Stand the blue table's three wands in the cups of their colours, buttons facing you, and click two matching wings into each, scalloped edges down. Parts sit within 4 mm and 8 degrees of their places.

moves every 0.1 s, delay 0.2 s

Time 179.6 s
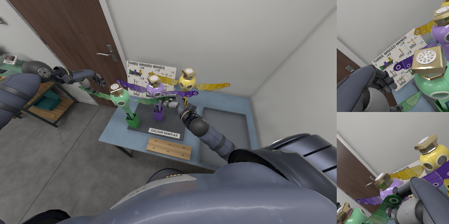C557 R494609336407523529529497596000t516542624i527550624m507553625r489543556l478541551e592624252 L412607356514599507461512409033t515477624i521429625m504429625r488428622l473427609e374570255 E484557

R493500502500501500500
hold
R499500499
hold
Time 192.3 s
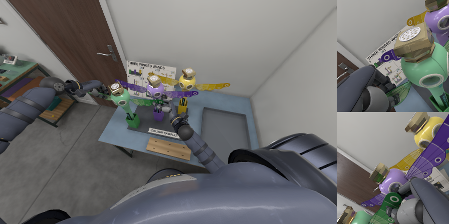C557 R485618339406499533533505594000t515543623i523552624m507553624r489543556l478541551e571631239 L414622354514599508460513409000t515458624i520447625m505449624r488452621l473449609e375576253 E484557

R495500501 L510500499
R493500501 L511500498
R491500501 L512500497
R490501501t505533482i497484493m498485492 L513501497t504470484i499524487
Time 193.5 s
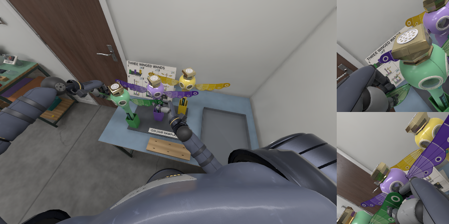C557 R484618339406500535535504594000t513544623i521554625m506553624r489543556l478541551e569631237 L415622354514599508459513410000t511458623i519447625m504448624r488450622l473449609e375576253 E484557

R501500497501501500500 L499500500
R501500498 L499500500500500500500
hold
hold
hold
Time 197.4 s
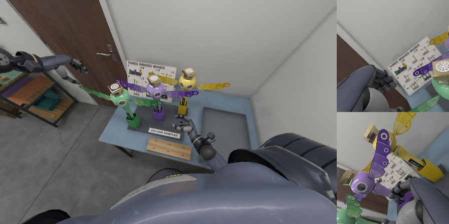C557 R512635321407496536534522591042t515519624i523575625m506575625r490540566l479539560e587617214 L402587353515597518466522409042t515482624i521425625m504425625r488424621l473422610e370563247 E484557

done
